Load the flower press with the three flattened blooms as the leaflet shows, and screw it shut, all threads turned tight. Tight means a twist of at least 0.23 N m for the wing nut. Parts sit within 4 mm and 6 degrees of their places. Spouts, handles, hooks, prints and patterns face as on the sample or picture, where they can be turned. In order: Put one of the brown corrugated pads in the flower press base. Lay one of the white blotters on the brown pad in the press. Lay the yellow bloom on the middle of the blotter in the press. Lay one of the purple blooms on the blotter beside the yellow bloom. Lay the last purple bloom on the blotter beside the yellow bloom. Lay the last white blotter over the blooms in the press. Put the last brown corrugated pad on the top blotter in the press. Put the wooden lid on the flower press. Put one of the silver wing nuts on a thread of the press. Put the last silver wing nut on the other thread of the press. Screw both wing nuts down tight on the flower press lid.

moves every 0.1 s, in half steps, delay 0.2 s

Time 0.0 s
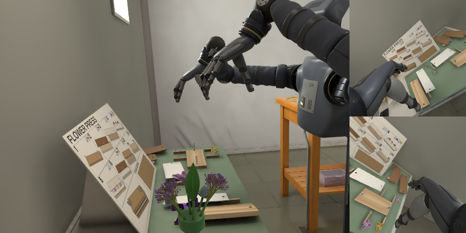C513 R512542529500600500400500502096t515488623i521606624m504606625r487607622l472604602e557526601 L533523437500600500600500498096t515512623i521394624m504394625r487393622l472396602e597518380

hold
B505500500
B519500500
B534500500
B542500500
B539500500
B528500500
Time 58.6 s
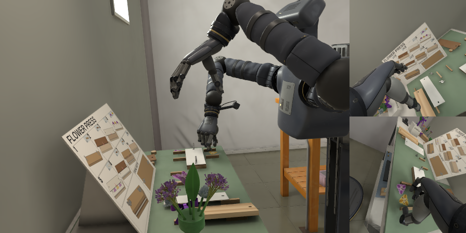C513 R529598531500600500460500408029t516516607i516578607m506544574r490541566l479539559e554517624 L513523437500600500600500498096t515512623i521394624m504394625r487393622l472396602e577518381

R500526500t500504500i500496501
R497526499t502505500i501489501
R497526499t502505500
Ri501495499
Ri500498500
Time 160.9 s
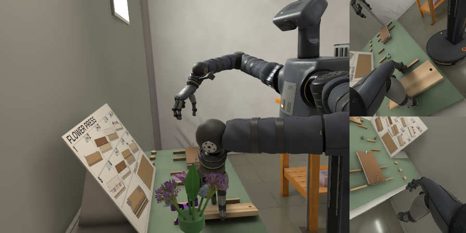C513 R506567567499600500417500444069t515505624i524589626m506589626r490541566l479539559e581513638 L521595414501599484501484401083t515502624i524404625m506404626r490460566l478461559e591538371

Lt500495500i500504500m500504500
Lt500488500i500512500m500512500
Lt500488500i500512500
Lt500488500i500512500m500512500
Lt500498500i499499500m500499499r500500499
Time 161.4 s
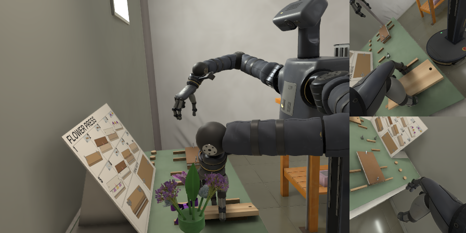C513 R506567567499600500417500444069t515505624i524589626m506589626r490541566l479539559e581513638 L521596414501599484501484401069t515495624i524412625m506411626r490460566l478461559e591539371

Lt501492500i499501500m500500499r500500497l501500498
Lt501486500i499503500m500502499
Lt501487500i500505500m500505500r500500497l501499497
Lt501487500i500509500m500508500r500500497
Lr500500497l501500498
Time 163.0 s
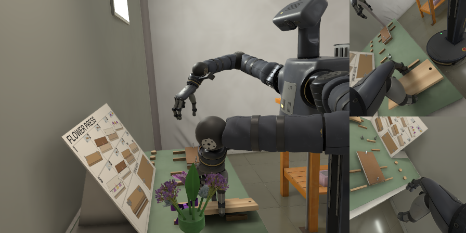C513 R506567567499600500417500444069t515505624i524589626m506589626r490541566l479539559e581513638 L521592414501599484501484401065t515493624i524413625m507413626r490459557l478458551e591538371

L500484500
hold
hold
hold
hold
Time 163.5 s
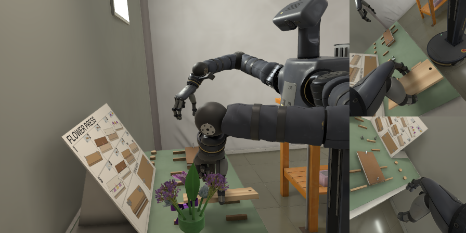C513 R506567567499600500417500444069t515505624i524589626m506589626r490541566l479539559e581513638 L521585414501599484501484401065t515493624i524413625m507413626r490458556l478458551e591537371

L501494504500498500500
L499488510501494502500
L496484527502488503500
L495484547502480503500
L493488572502468506500e494492499
L492494592504460509500
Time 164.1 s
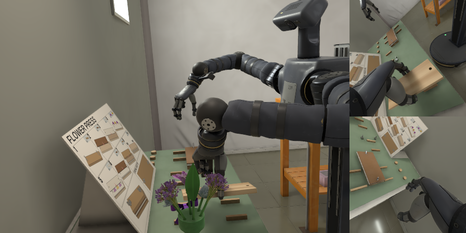C513 R506567567499600500417500444069t515505624i524589626m506589626r490541566l479539559e581513638 L520583418500599485508485401065t515493624i524413625m507413626r490458556l478458551e591537371

L490498603504456509500
L490500608506452508500
L489500609507452510500
L490502608507452510500
L490502608507452507500
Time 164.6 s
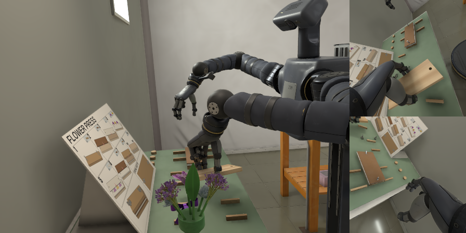C513 R506567567499600500417500444069t515505624i524589626m506589626r490541566l479539559e581513638 L518582444498599488547490412065t515493624i524413625m507413626r490458556l478458551e586537373

L490500608507450507500e407508548
L489500609507450507500
L488500607507452507500
L488502607507452507500
L489500609507450507500
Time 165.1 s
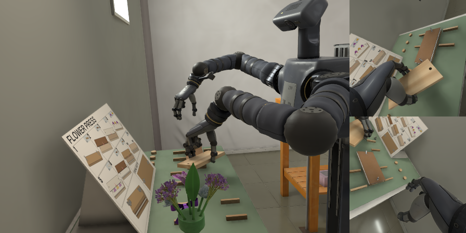C513 R506567567499600500417500444069t515505624i524589626m506589626r490541566l479539559e581513638 L515582474496600492581499442065t515493624i524413625m507413626r490458556l478458551e563540384

L490500608509450506500
L491500605509452506500e421514637
L491502595508458504500e440506627
L493504579507464503500
L496506555504474502500
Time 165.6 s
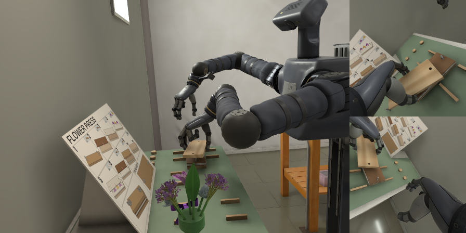C513 R506567567499600500417500444069t515505624i524589626m506589626r490541566l479539559e581513638 L512583503493600497598507484065t515493624i524413625m507413626r490458556l478458551e536545416

L498508533502486503500
L499508513501494502500
L499504503
L500502500
hold
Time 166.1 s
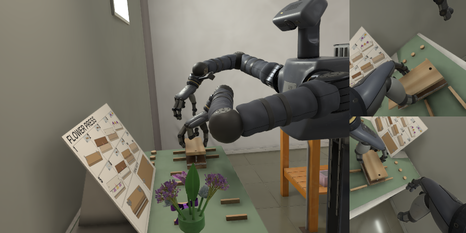C513 R506567567499600500417500444069t515505624i524589626m506589626r490541566l479539559e581513638 L511585514491600498600509501065t515493624i524413625m507413626r490458556l478458551e530548435

hold
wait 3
L502500499
L502502499
L502506499
L502508499
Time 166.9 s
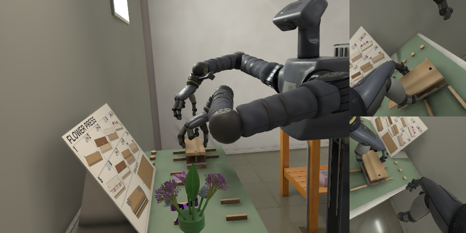C513 R506567567499600500417500444069t515505624i524589626m506589626r490541566l479539559e581513638 L511585514491600498600509501065t515493624i524413625m507413626r490458556l478458551e530548435

L500512500
L500516500500502500500t502486500i500507500m499507499r500499499
L500520500
L500518500
L500514500
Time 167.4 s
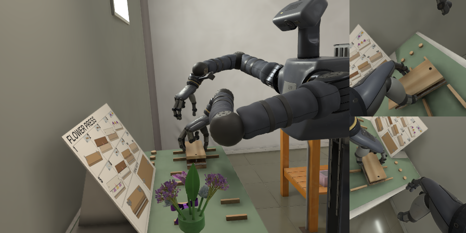C513 R506567567499600500417500444069t515505624i524589626m506589626r490541566l479539559e581513638 L511589514491600498600509500066t515493624i524413625m506413625r490457556l478458551e531550435

hold
L502502499
Lt500486499
hold
L500498500
hold
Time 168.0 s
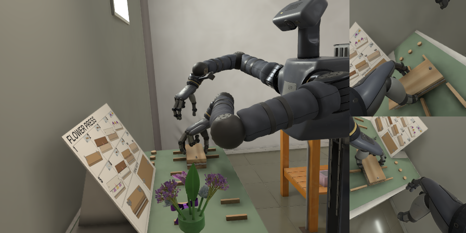C513 R506567567499600500417500444069t515505624i524589626m506589626r490541566l479539559e581513638 L511591514491600499600509500066t516493625i524413625m506413625r490457556l478458551e531552434

hold
Lt500493500i500504500m500503500
Lt500500501i500501500m500501500
Lt500501500i500498500m500498500
Lt500502500i500497500m500497500
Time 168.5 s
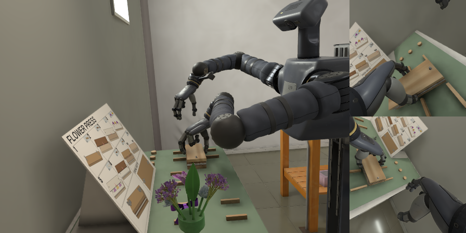C513 R506567567499600500417500444069t515505624i524589626m506589626r490541566l479539559e581513638 L511591514491600498600509500066t515494624i524413625m506413625r490457556l478458551e531551434

Lt500503500i500495500m500496500
Lt500507500i500493500m500493500r500501502l500501501
Lr500502506l501503503
Lr500501504l500501504
Lt500501500r500503504l500501503
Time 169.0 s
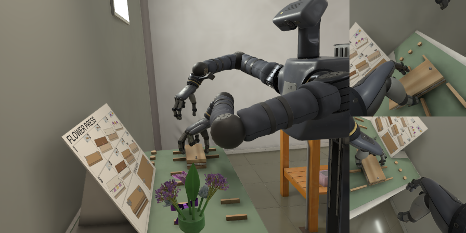C513 R506567567499600500417500444069t515505624i524589626m506589626r490541566l479539559e581513638 L511591514491600498600509500079t515500625i524406625m506407626r490458557l478459551e531551434

Lr500501505l500499504
Ll501501505
hold
Lr500500502
hold
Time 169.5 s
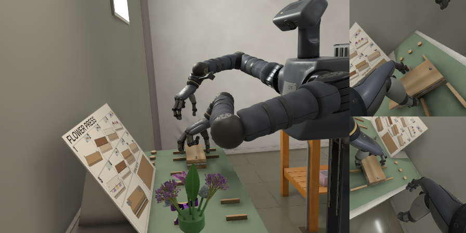C513 R506567567499600500417500444069t515505624i524589626m506589626r490541566l479539559e581513638 L511591514491600498600509500083t515503625i524404625m506404625r490460564l479460558e531551434

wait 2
L500496500
L500488500
L500478500
L500468500
L502466499e496478501
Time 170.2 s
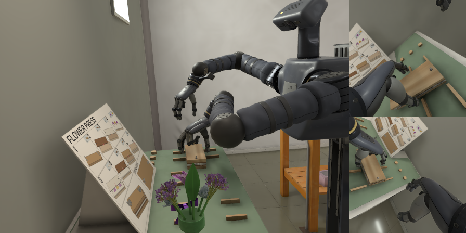C513 R506567567499600500417500444069t515505624i524589626m506589626r490541566l479539559e581513638 L511589514491600498600509500083t515503625i524404625m506404625r490460566l479461559e531551434

L502472499e497480502
L500484500e498490501
L500494500e499496503
hold
hold
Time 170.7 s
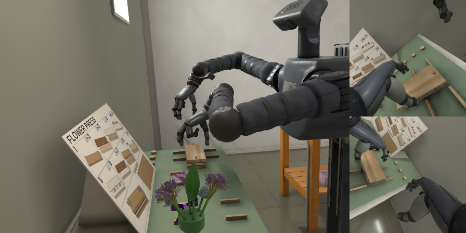C513 R506567567499600500417500444069t515505624i524589626m506589626r490541566l479539559e581513638 L511583514491600498600509500083t515503625i524404625m506404625r490460566l479461559e530547435

hold
Lt500501500i498498500m500506499
Lt500504500i496495500m499527491
L500500500t500507499i493492499m499543474
Lt500508498i493493498m500541458
Lm501526459
Lm501510475
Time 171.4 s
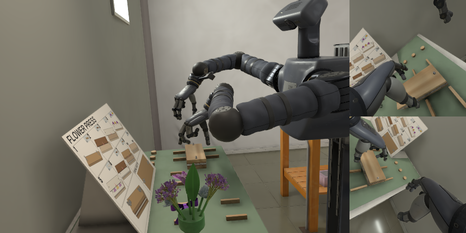C513 R506567567499600500417500444069t515505624i524589626m506589626r490541566l479539559e581513638 L511583514491600498600509500074t515508624i519397625m505439609r490460566l479461559e530547435

Li499497499
Lm500501496
hold
hold
hold
